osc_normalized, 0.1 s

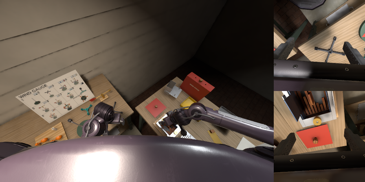R 321 -212 161, 23 8 -97, -46 89 -4, 110. L 269 148 234, 0 0 -100, 0 100 0, 110. Base. Camera 123 -1 842, 54 1 -84, 1 -100 0

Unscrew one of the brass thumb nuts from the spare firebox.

[-0.094, -0.109, -0.002, -0.033, 0.076, -0.051, -1.00, -0.001, -0.002, 0.000, 0.000, 0.000, 0.000, -1.00, 0.000, 0.000, 0.000]
